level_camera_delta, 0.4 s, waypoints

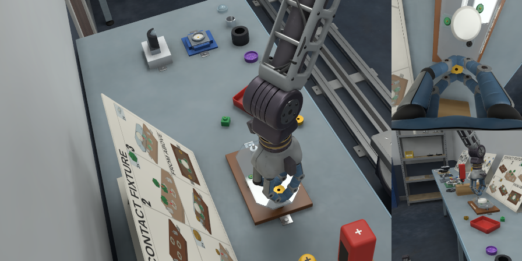R 36 856 615, 0 100 0, 87 0 49, 0, tips 19 -4 146, 18 3 146, -18 3 145, -18 -4 145. Base. Camera 924, -12 72 68, 99 16 0

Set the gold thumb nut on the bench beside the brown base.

R506499495500521500500t500506497i500491496m500494497r500507497 B500500500
